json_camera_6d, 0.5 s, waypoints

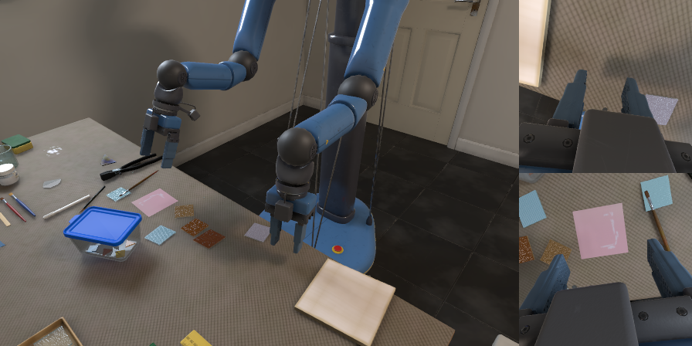R -282 -43 964, -26 93 24, -73 -35 59, 94. L 60 152 781, -6 91 41, -88 -24 40, 44. Camera 602, -3 -84 -54
{"right": {"position": [-0.282, -0.043, 0.964], "rotation": [-0.634, 0.026, -0.773, -0.729, -0.354, 0.586], "gripper": 0.094}, "left": {"position": [0.060, 0.152, 0.781], "rotation": [-0.465, 0.343, -0.816, -0.883, -0.239, 0.403], "gripper": 0.044}}

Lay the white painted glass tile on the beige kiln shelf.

{"right": {"position": [-0.283, -0.043, 0.965], "rotation": [-0.635, 0.026, -0.772, -0.728, -0.354, 0.587], "gripper": 0.094}, "left": {"position": [0.049, 0.147, 0.793], "rotation": [-0.465, 0.346, -0.815, -0.884, -0.230, 0.407], "gripper": 0.066}}
